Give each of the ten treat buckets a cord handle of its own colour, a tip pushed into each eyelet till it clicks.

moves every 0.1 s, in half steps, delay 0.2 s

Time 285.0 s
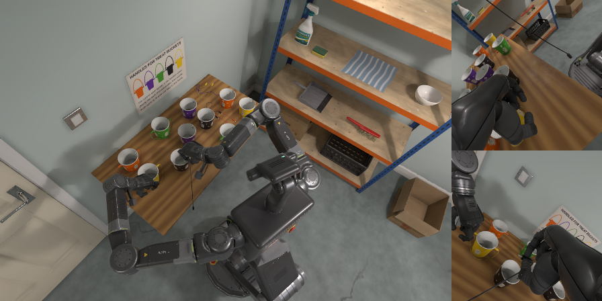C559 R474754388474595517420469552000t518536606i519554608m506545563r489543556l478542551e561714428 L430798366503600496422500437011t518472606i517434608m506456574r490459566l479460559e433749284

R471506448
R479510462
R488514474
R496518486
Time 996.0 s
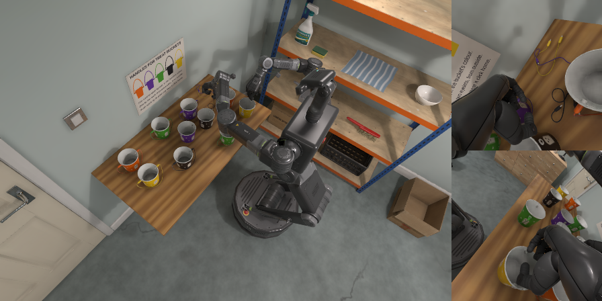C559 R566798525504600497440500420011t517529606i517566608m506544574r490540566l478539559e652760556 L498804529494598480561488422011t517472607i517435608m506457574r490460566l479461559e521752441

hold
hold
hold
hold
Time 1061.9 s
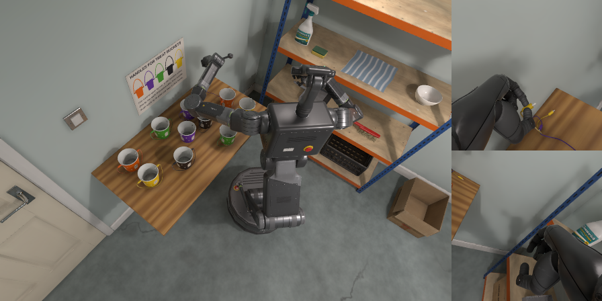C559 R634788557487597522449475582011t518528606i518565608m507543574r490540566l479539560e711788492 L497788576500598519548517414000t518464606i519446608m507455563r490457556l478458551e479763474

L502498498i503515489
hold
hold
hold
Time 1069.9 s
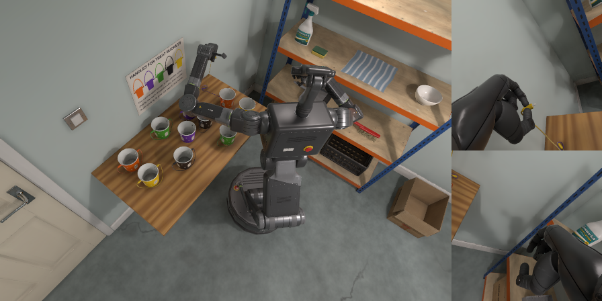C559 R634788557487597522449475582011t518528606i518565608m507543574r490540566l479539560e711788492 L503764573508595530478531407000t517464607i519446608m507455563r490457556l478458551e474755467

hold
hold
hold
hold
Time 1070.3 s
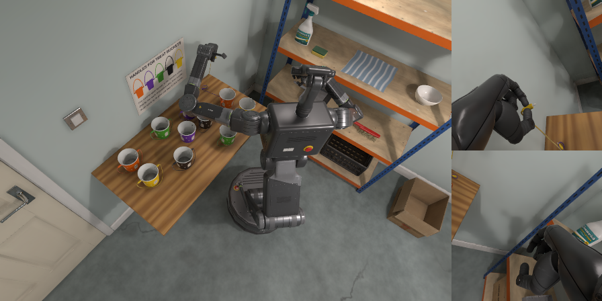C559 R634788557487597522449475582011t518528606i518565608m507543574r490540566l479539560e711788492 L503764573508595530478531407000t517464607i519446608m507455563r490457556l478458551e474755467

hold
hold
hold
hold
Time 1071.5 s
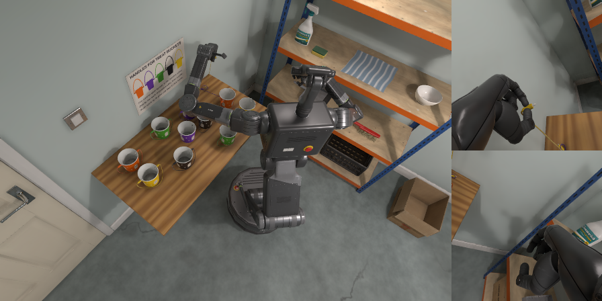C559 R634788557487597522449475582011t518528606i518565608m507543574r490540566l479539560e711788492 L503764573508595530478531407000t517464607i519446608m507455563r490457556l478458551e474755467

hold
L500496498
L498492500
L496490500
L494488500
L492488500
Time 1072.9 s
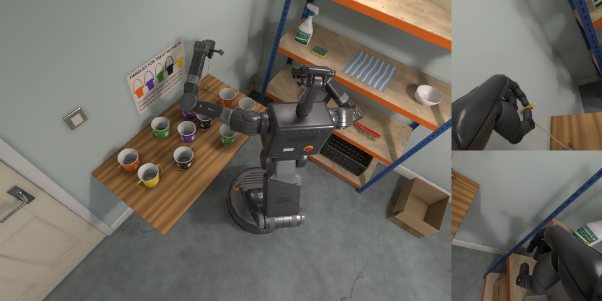C559 R634788557487597522449475582011t518528606i518565608m507543574r490540566l479539560e711788492 L498759575508595530478531407000t517464607i519446608m507455563r490457556l478458551e475753469

L494484500
L494486500
L496486500
L496486498
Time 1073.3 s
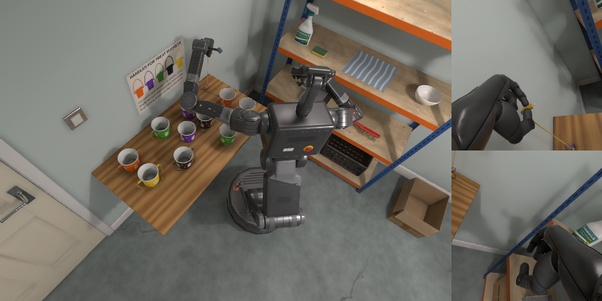C559 R634788557487597522449475582011t518528606i518565608m507543574r490540566l479539560e711788492 L496757575508595530478531407000t517464607i519446608m507455563r490457556l478458551e475752470

L496486498
L496486498
L498486498
L498486498
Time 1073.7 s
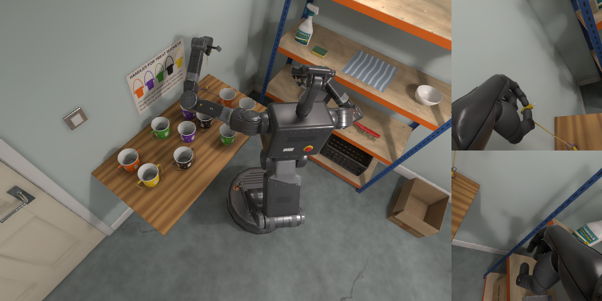C559 R634788557487597522449475582011t518528606i518565608m507543574r490540566l479539560e711788492 L495755576508595530478531407000t517464607i519446608m507455563r490457556l478458551e475752471

L496488498
L496486498
L496486498
L498486498
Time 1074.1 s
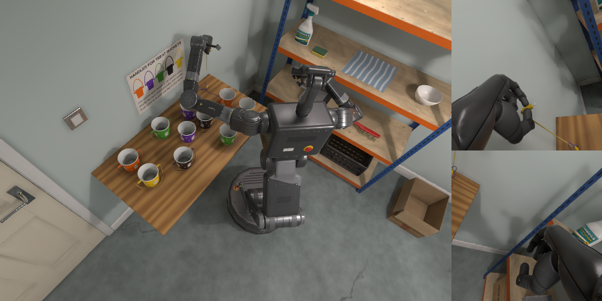C559 R634788557487597522449475582011t518528606i518565608m507543574r490540566l479539560e711788492 L494753576508595530478531407000t517464607i519446608m507455563r490457556l478458551e476751471

L498488498
L498490498
hold
L500494498
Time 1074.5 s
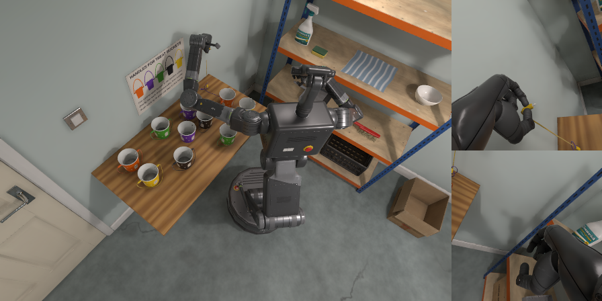C559 R634788557487597522449475582011t518528606i518565608m507543574r490540566l479539560e711788492 L493751576508595530478531407000t517464607i519446608m507455563r490457556l478458551e476750472

hold
hold
hold
hold
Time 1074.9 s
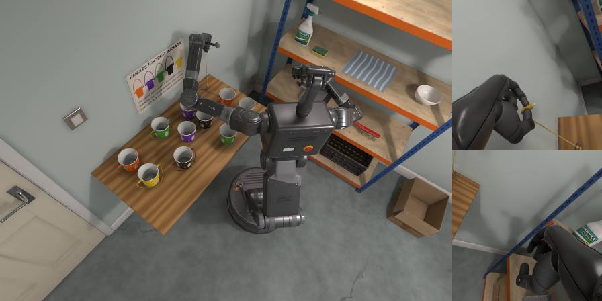C559 R634788557487597522449475582011t518528606i518565608m507543574r490540566l479539560e711788492 L493750576508595530478531407000t517464607i519446608m507455563r490457556l478458551e476750472

hold
hold
hold
hold
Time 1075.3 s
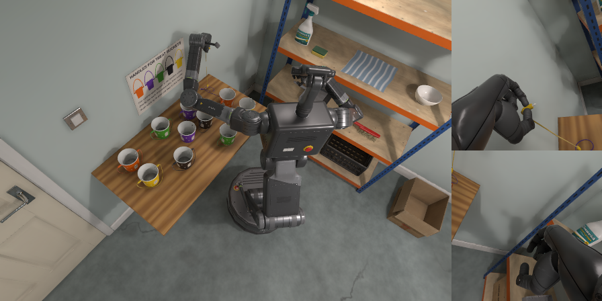C559 R634788557487597522449475582011t518528606i518565608m507543574r490540566l479539560e711788492 L493750576508595530478531407000t517464607i519446608m507455563r490457556l478458551e476750472

hold
hold
hold
hold
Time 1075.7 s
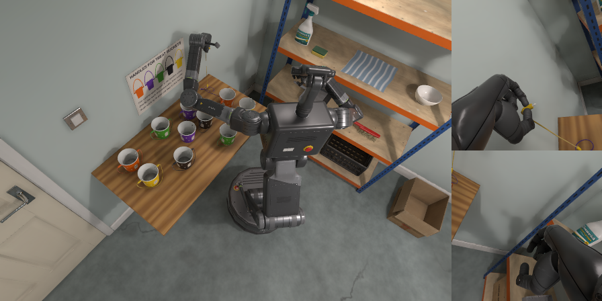C559 R634788557487597522449475582011t518528606i518565608m507543574r490540566l479539560e711788492 L493750576508595530478531407000t517464607i519446608m507455563r490457556l478458551e476750472

hold
hold
hold
hold
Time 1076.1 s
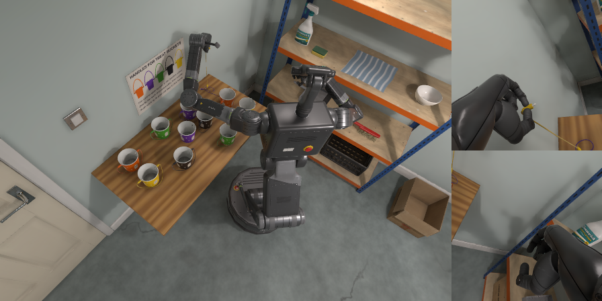C559 R634788557487597522449475582011t518528606i518565608m507543574r490540566l479539560e711788492 L493750576508595530478531407000t517464607i519446608m507455563r490457556l478458551e476750472

hold
L504492498
L508486498
L512476500t501489495
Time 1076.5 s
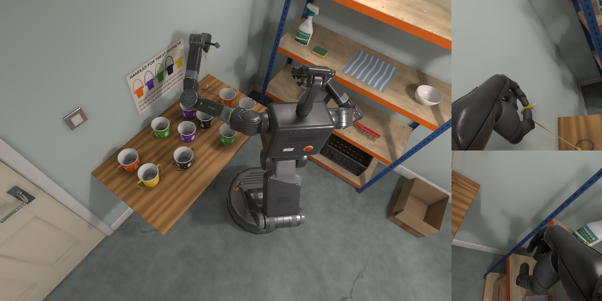C559 R634788557487597522449475582011t518528606i518565608m507543574r490540566l479539560e711788492 L493750576508595530478531407000t517464607i519446608m507455563r490457556l478458551e476750472

L516468500
L522458498t500490496i503514489
L526450498
L532442497e510470518
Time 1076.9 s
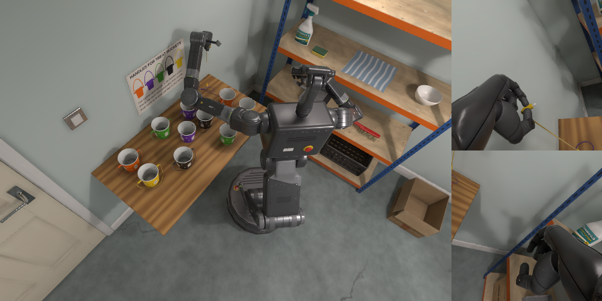C559 R634788557487597522449475582011t518528606i518565608m507543574r490540566l479539560e711788492 L495746576508595530478531407000t518464607i519446608m507455563r490457556l478458551e477747475

L536440499
L544442497
L550448497500498500500
L558454499
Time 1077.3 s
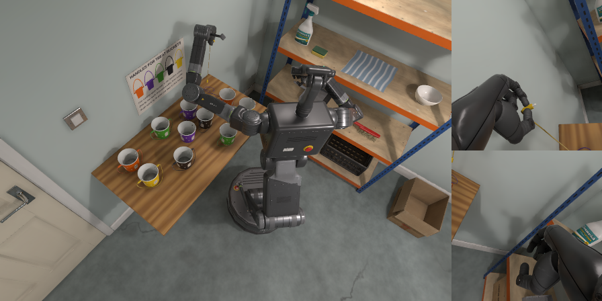C559 R634788557487597522449475582011t518528606i518565608m507543574r490540566l479539560e711788492 L501735576508595530478531407000t518464607i519446608m507455563r490457556l478458551e480742479

L564458499500496502500
L570464499
L574470499502496500500
L578474499502496500500
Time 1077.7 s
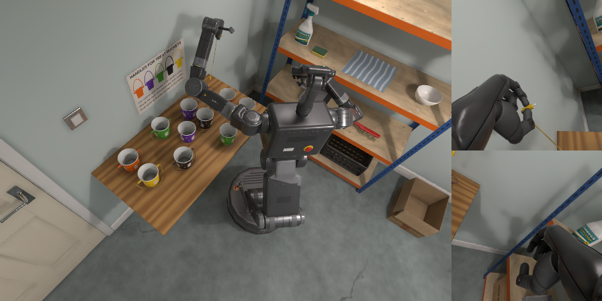C559 R634788557487597522449475582011t518528606i518565608m507543574r490540566l479539560e711788492 L511727576507595530479531407000t517464607i519446608m507455563r490457556l478458551e483738483

L578474499500494500500
L578474499500494500500
L580474499500496500500
Re502500500 L580474497500496500500e534472527
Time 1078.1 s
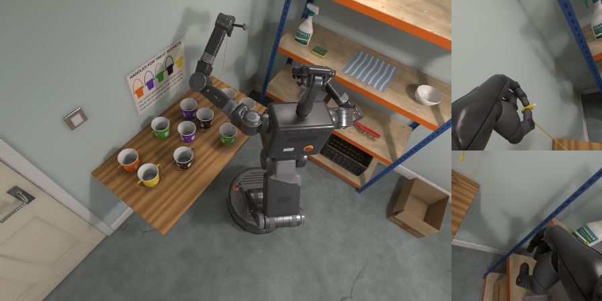C559 R634788557487597522449475582011t518528606i518565608m507543574r490540566l479539560e711788492 L526722577506595531482531407000t517464607i519446608m507455563r490457556l478458551e488735489

L578474499500496500500e539470529
L576478499500496500500e541474529
L576480499500496500500e542474527
L576486499500496500500
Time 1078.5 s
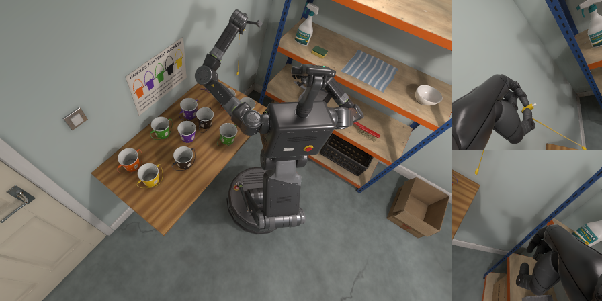C559 R635788557487597522449475582011t518528606i518565608m507543574r490540566l479539560e711787492 L541717577505595530485531406000t517464607i519446608m507455563r490457556l478458551e495730495

L574486499500496500500
L574486499502496500500
L572490497502496500500
L572494497
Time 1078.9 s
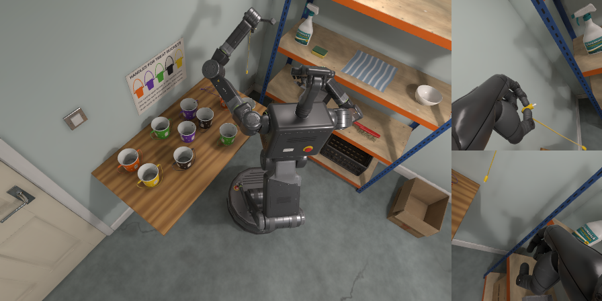C559 R635788557487597522450475583011t518528606i518565608m507543574r490540566l479539560e711788493 L556715577504595530488531406000t517464607i519446608m507455563r490457556l478458551e504725500

L572494499500498500500
L570494499500496500500
L570492499
L570492499500496500500
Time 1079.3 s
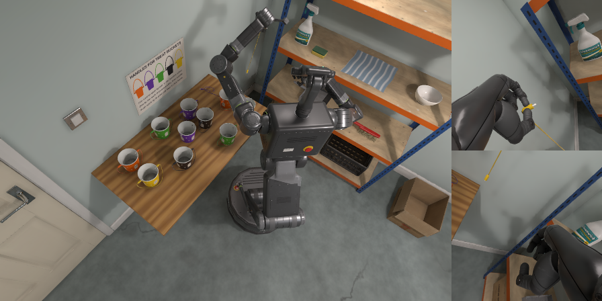C559 R635788557487597522450474582011t518528606i518565608m507543574r490540566l479539560e711788493 L571713577503595531490531405000t517464607i519446608m507455563r490457556l478458551e513722505

L568494499t501490496
L564494497e546482509
L556494497502498500500
L546494497
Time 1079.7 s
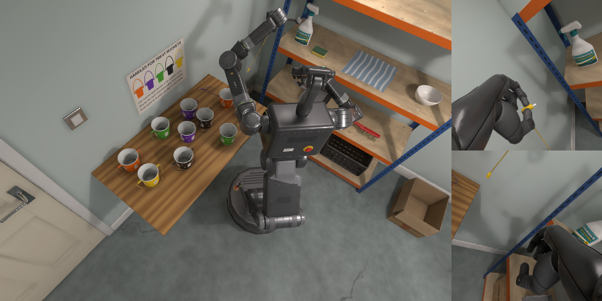C559 R635788557487597522450475582011t518528606i518565608m507543574r490540566l479539560e711788493 L585712578502595531492531405000t517464607i519446608m507455563r490457556l478458551e524718508

L536498499500498498500
L526496500500498498500
L518496498
hold
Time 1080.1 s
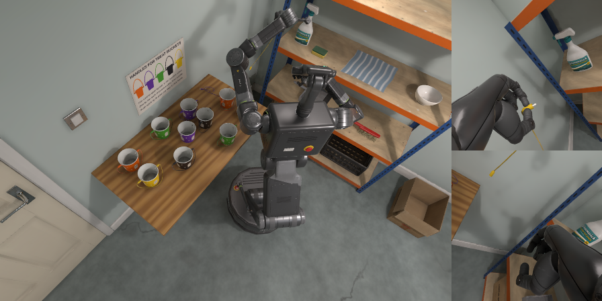C559 R635788557487597522449475582011t518528606i518565608m507543574r490540566l479539560e711788492 L595712578502595531494531405000t518464607i519446608m507455563r490457556l478458551e532716510

hold
hold
hold
hold
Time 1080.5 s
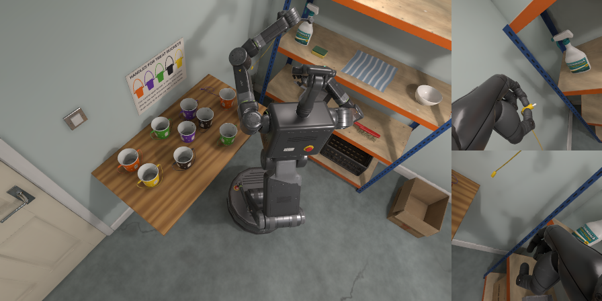C559 R635788557487597522450475582011t518528606i518565608m507543574r490540566l479539560e711788492 L598712578502595531494531405000t518464607i519446608m507455563r490457556l478458551e534715510

hold
L494498496
hold
hold
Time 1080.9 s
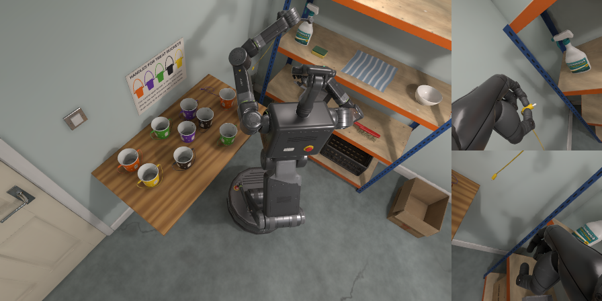C559 R635788557487597522450474582011t518528606i518565608m507543574r490540566l479539560e711788492 L598712578502595531494531405000t518464607i519446608m507455563r490457556l478458551e534715510

hold
hold
hold
hold
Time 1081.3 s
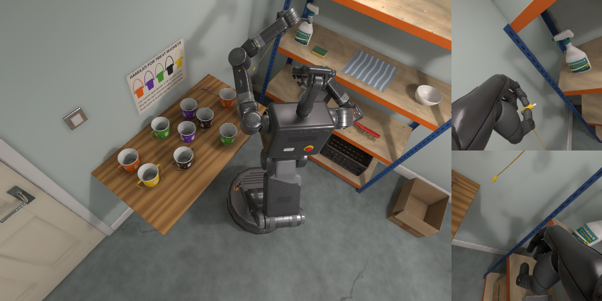C559 R635788557487597522450475582011t518528606i518565608m507543574r490540566l479539560e711788492 L597712578502595531494531405000t518464607i519446608m507455563r490457556l478458551e534715510

B499500504
B497500513
B495499524
B492499536
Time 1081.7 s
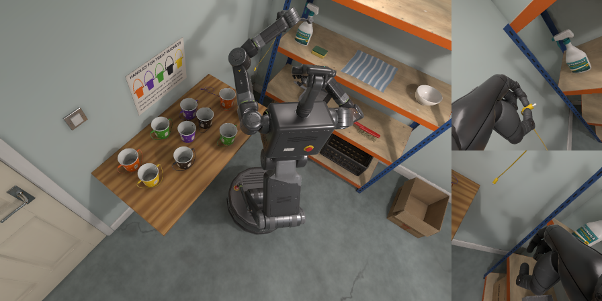C559 R634788557487597522449475582011t518528606i518565608m507543574r490540566l479539560e711788492 L597712578502595531495531405000t518464607i519446608m507455563r490457556l478458551e534715510

B489499547
B487499556
B486498563
B484498570
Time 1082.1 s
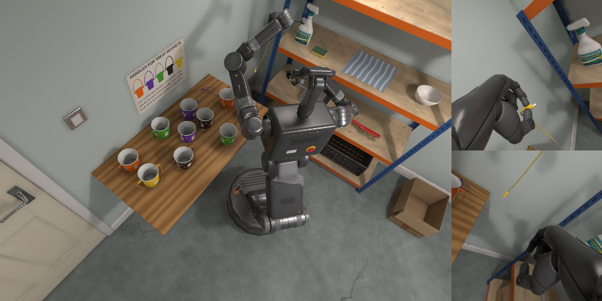C559 R623788556484597520441475577011t518528606i518565608m507543574r490540566l479539560e706788499 L583712573499595531504531405000t518464607i519446608m507455563r490457556l478458551e527715499

B483497575
B483497578
B483497578
B483498576
